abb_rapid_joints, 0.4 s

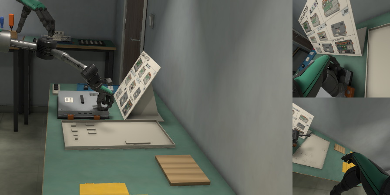R joints 7 136 41 107 121 -73 43, 438 -196 443, 0 0 -100, 100 0 0, 96, tips 15 -12 123, 21 106 124, 4 106 125, -13 107 122, -28 104 102. L joints 90 30 -91 74 47 -91 105, 640 223 39, 0 1 -100, -52 -86 0, 9, tips 18 -29 106, 18 -64 108, 7 -43 69, -10 -40 61, -21 -39 55. Torso joints 213. Base. Camera 906 -1664 658, -4 96 -27, 99 6 8
T_ROB_R: MoveAbsJ [7.4,136.0,40.5,107.5,121.3,-73.2,43.1], vmax, fine, tool0;
T_ROB_R: g_MoveTo 96.0;
T_ROB_R: Set_thumb [15.0,-12.0,123.1];
T_ROB_R: Set_index [21.1,105.6,124.2];
T_ROB_R: Set_middle [3.9,106.3,125.3];
T_ROB_R: Set_ring [-12.5,106.7,121.6];
T_ROB_R: Set_little [-28.2,104.4,102.2];
T_ROB_L: MoveAbsJ [89.6,30.3,-91.1,73.6,47.5,-91.3,104.8], vmax, fine, tool0;
T_ROB_L: g_MoveTo 9.3;
T_ROB_L: Set_thumb [17.9,-29.3,106.4];
T_ROB_L: Set_index [17.8,-63.7,108.1];
T_ROB_L: Set_middle [6.7,-43.4,69.1];
T_ROB_L: Set_ring [-9.8,-40.1,61.2];
T_ROB_L: Set_little [-20.6,-39.0,55.2];
Set_torso [213.4];
Set_base [0.0,0.0,0.0];

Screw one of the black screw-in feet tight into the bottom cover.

T_ROB_R: MoveAbsJ [7.3,136.0,40.4,107.6,121.2,-73.1,43.1], vmax, fine, tool0;
T_ROB_L: MoveAbsJ [90.9,46.9,-94.1,87.1,52.9,-57.2,59.7], vmax, fine, tool0;
T_ROB_L: g_MoveTo 0.0;
T_ROB_L: Set_thumb [18.6,-39.0,102.1];
T_ROB_L: Set_index [19.8,-52.6,102.2];
T_ROB_L: Set_middle [6.7,-43.4,64.7];
T_ROB_L: Set_ring [-9.8,-40.5,58.0];
T_ROB_L: Set_little [-20.7,-39.5,52.2];
Set_base [0.0,-0.1,0.0];
